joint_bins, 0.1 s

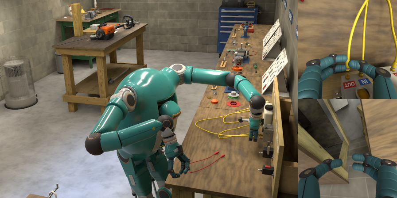R joints 37 78 -17 129 64 -91 -39, 438 -346 104, 41 -10 -90, 2 99 -10, 21, tips 0 -20 129, 12 18 130, -12 18 130. L joints 92 43 -74 73 86 -100 -21, 542 189 73, -10 22 -97, -33 91 24, 2, tips 0 11 128, 12 -8 130, -12 -9 130. Torso joints 470. Base. Camera 1074 -1352 954, -57 72 -38, 79 61 -3

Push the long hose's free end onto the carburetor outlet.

128 128 128 128 128 128 128 42 128 128 128 128 128 128 128 128 128 128 128 128 128 126 129 127 0 128 128 128 128 128 128 128 128 128 128 128 128 128
